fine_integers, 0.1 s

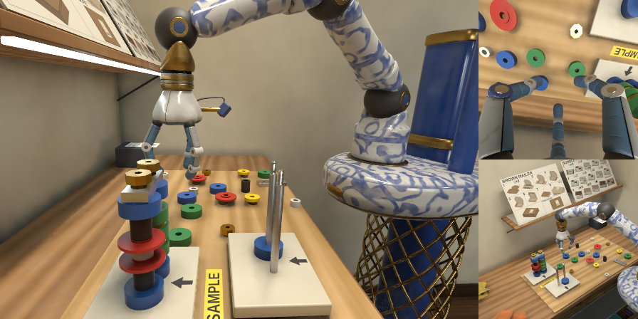R 631 54 142, 0 0 -100, 59 80 0, 58, tips 0 -37 146, 32 18 146, -32 18 146. Base. Camera 713 600 300, -35 -91 -25, -94 35 4
63075,5426,14247,-9822,-29820,46,5751,0,-3656,14609,3193,1834,14642,-3204,1828,14648,0,0,0

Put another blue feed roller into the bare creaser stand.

65737,1794,11417,-11134,-29416,147,5740,0,-3664,14607,3207,1833,14636,-3187,1809,14642,-2,22,0
